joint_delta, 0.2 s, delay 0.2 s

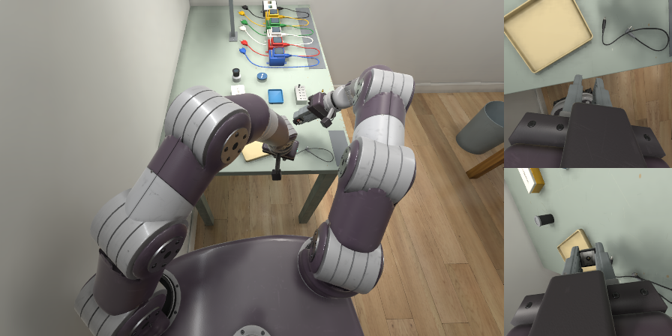R joints 28 47 26 61 -128 -57 136, 574 -300 92, 34 56 -75, -19 -74 -64, 25. L joints -49 38 12 92 -24 18 40, 419 -187 103, 33 -19 -93, -50 -86 0, 20. Torso joints 600. Camera 10 -15 740, 51 -9 -86, -19 -98 0

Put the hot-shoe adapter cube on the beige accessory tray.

R425393565587498631388490 L490295569693411459602500 T496
